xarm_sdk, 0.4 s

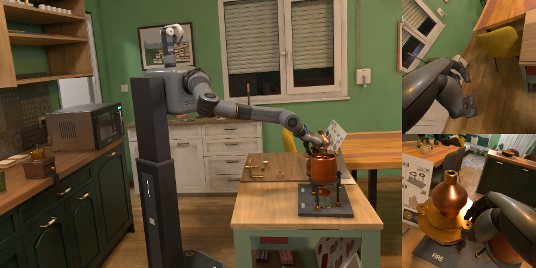R 277 -722 1007, 33 25 -91, 59 -81 -1, 20, tips 17 28 124, 25 65 124, 6 65 124, -13 40 67. L 521 351 1168, 0 0 -100, -100 9 0, 17, tips 17 -23 108, 26 -69 109, 6 -44 75, -13 -40 67. Base. Camera -1165 -1654 1464, 63 75 -20, 75 -65 -8
right.set_servo_cartesian([277.2, -721.5, 1006.6, -179.4, -24.5, 35.7])
right.set_gripper_position(180)
right.move_thumb(16.6, 28.4, 123.6)
right.move_index(25.2, 65.2, 124.4)
right.move_middle(5.6, 65.2, 124.1)
right.move_ring(-13.1, 40.1, 66.5)
left.set_servo_cartesian([520.9, 350.9, 1167.6, 179.9, 0.1, -95.0])
left.set_gripper_position(148)
left.move_thumb(17.3, -23.3, 108.1)
left.move_index(26.0, -69.2, 108.7)
left.move_middle(5.6, -44.0, 74.7)
left.move_ring(-13.1, -40.4, 66.5)
base.move(0.0, 0.0, 0.0)

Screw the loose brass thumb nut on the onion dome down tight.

right.set_servo_cartesian([278.4, -720.8, 1009.2, -179.7, -24.5, 3.1])
right.set_gripper_position(10)
right.move_thumb(20.1, 56.9, 112.3)
right.move_index(24.2, 52.1, 119.5)
right.move_middle(5.6, 53.4, 118.3)
right.move_ring(-13.1, 40.2, 62.1)
left.set_servo_cartesian([521.2, 350.9, 1167.5, 179.9, 0.1, -95.1])
left.move_thumb(17.4, -22.6, 108.1)
left.move_index(26.0, -68.7, 108.6)
left.move_middle(5.6, -44.0, 74.8)
left.move_ring(-13.3, -40.2, 66.0)
